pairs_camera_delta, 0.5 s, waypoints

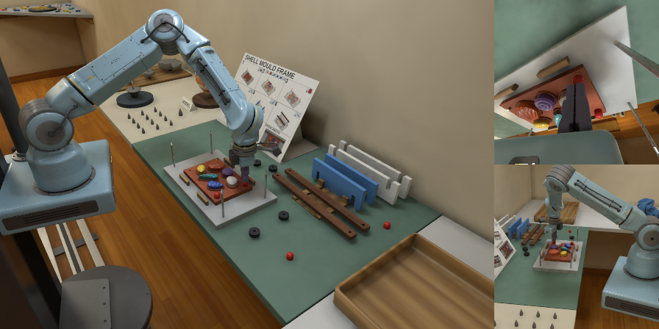R -7 37 1030, 0 83 55, 35 52 -78, 1. Base. Camera 657, 0 -84 -55

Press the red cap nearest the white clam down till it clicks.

position x=+1 y=-3 z=-4 rotation rx=+0.3 ry=+0.0 rz=-0.1 grip=+22 | base forward=+0 left=+0 turn_left=+0.0
